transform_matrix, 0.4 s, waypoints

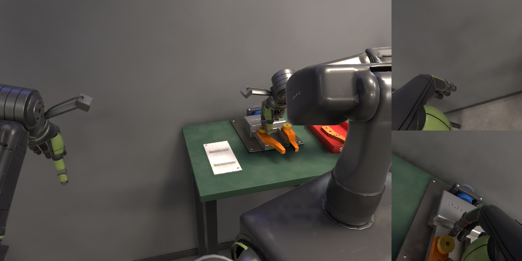R 454 -232 78, 0 1 -100, 86 -51 0, 33, tips 15 23 124, 23 71 125, 6 71 125, -10 40 66, -21 39 59. L 450 383 182, 0 0 -100, -100 0 0, 96, tips 15 12 123, 21 -106 124, 4 -106 125, -13 -107 122, -28 -104 102. Base. Camera -126 307 545, 77 -36 -52, -46 -89 -6
right matrix: 0.513 0.858 0.000 0.454 0.858 -0.513 0.005 -0.232 0.004 -0.003 -1.000 0.078; gripper: 0.033; thumb: 0.015 0.023 0.124; index: 0.023 0.071 0.125; middle: 0.006 0.071 0.125; ring: -0.010 0.040 0.066; little: -0.021 0.039 0.059
left matrix: 0.000 -1.000 -0.002 0.450 -1.000 0.000 -0.003 0.383 0.003 0.002 -1.000 0.182; gripper: 0.096; thumb: 0.015 0.012 0.123; index: 0.021 -0.106 0.124; middle: 0.004 -0.106 0.125; ring: -0.013 -0.107 0.122; little: -0.028 -0.104 0.102
base: 0.000 0.000 0.000

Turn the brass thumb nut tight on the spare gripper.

right matrix: 0.514 0.858 0.001 0.469 0.858 -0.514 0.005 -0.227 0.005 -0.001 -1.000 0.077; thumb: 0.016 0.023 0.124; index: 0.024 0.070 0.125
left matrix: 0.000 -1.000 -0.001 0.450 -1.000 0.000 -0.002 0.382 0.002 0.001 -1.000 0.182
base: 0.000 0.000 0.001
